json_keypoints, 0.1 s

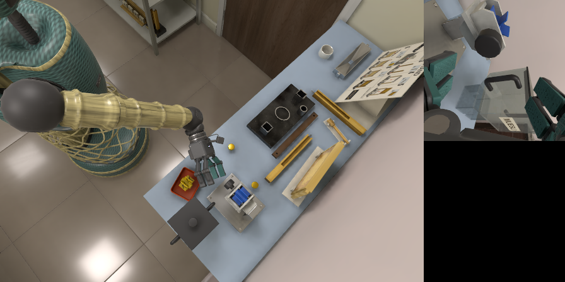R 745 -423 157, 44 -85 -28, -38 -46 80, 103. Base. Camera 705 -609 1091, 2 33 -94, 99 9 5
{"arm": {"points": [692.3, -321.2, 191.2, 768.4, -395.1, 108.0, 722.1, -451.7, 206.7]}, "base": [0.0, 0.0, 0.000]}

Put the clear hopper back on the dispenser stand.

{"arm": {"points": [693.1, -325.9, 176.5, 762.0, -409.7, 96.4, 726.2, -453.3, 205.6]}, "base": [0.3, 0.0, 0.000]}
